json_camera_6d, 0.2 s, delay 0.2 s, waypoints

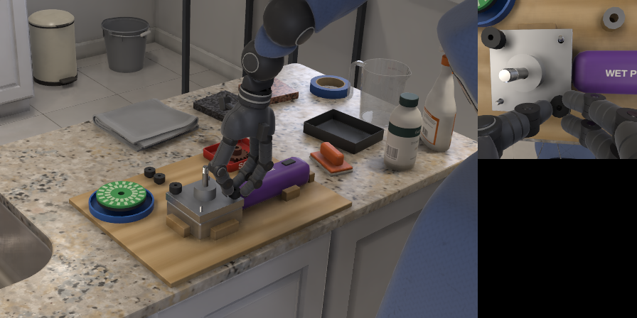R -6 49 1542, -19 86 47, 79 -16 60, 10, tips 0 -17 177, 15 15 177, -15 15 178. Base. Camera 1784, 4 -88 -47
{"arm": {"position": [-0.006, 0.049, 1.542], "rotation": [-0.587, -0.482, 0.651, 0.788, -0.156, 0.596], "gripper": 0.010, "thumb": [0.000, -0.017, 0.177], "index": [0.015, 0.015, 0.177], "middle": [-0.015, 0.015, 0.178]}, "base": [0.000, 0.000, 0.000]}

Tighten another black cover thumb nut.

{"arm": {"position": [-0.007, 0.052, 1.546], "rotation": [0.160, -0.442, 0.883, 0.970, 0.237, -0.058], "gripper": 0.010, "thumb": [0.000, -0.017, 0.177], "index": [0.015, 0.015, 0.179], "middle": [-0.015, 0.015, 0.178]}, "base": [0.000, 0.000, 0.000]}
